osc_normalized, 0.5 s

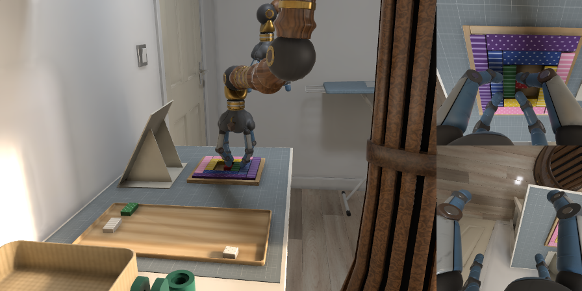R 635 -239 247, 0 0 -100, 0 100 0, 195, tips 0 -110 179, 109 0 179, 0 109 179, -109 0 179. L 470 110 45, 0 2 -100, 13 99 2, 48, tips 0 33 179, 32 0 179, -1 -35 180, -33 0 179. Base. Camera -465 1013 490, 72 -63 -29, -67 -74 -4

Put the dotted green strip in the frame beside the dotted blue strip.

[0.000, 0.000, 0.000, 0.000, 0.000, 0.000, -1.00, 0.000, 0.000, 0.000, 0.000, 0.000, 0.000, 0.000, 0.000, 0.000, 0.000, 0.000, 0.000, -0.055, 0.418, 0.213, -0.010, -0.007, -0.012, 0.53, 0.000, 0.000, 0.000, 0.000, 0.000, 0.000, 0.005, 0.018, -0.007, 0.000, 0.000, 0.000, 0.000, 0.000, 0.000]
